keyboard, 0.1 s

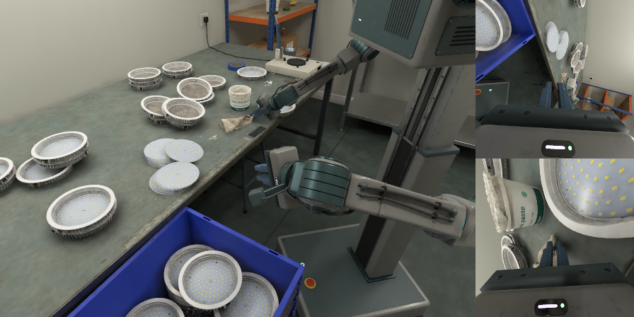R 69 638 1211, -67 63 40, 61 77 -20, 7. L 51 409 504, -39 51 77, -20 -86 47, 12. Camera 1412, 0 59 81, 100 1 0

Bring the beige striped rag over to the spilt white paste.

R> r1 z15
